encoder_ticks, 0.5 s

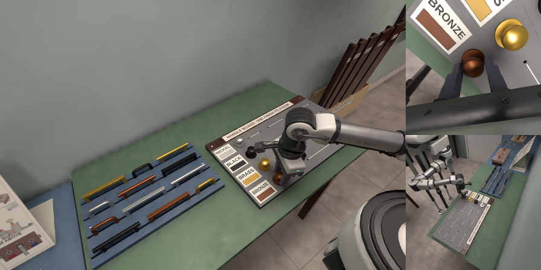R joints 103 86 -90 141 -92 93 -25, 497 -158 49, -1 1 -100, 90 -44 -1, 37. Torso joints 620. Base. Camera 310 203 613, 63 -32 -71, -53 -85 -8
3214,3029,1021,3658,1002,3102,1763,37,620,0,0,2048

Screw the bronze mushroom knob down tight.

3216,3040,1015,3660,1003,3088,1040,37,621,0,0,2048
